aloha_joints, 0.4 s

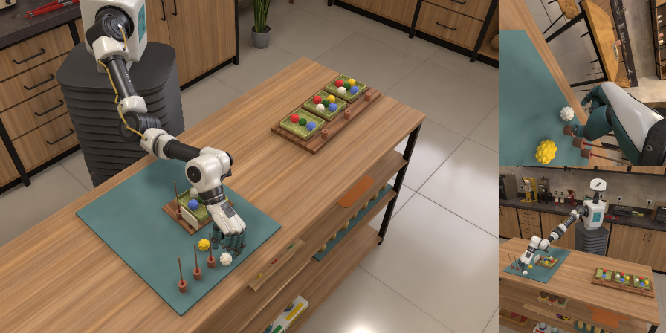R joints 44 51 54 18 -62 -8, 484 -757 64, -18 -38 -91, 90 -43 0, 27, tips 15 17 125, 15 76 125, 6 43 74, -10 40 66, -21 39 60. Torso joints 256. Base. Camera 621 -1469 1095, -7 70 -71, 100 10 0
[0.766, 0.889, 0.934, 0.321, -1.079, -0.136, 0.28, 0.015, 0.017, 0.125, 0.015, 0.076, 0.125, 0.006, 0.043, 0.074, -0.010, 0.040, 0.066, -0.021, 0.039, 0.060, 0.256, 0.000, 0.000, 0.000]

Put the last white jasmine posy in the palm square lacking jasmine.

[0.746, 0.857, 0.874, 0.298, -1.008, -0.131, 0.17, 0.015, 0.025, 0.125, 0.015, 0.069, 0.126, 0.006, 0.043, 0.074, -0.010, 0.040, 0.065, -0.021, 0.039, 0.059, 0.256, 0.000, 0.000, 0.000]
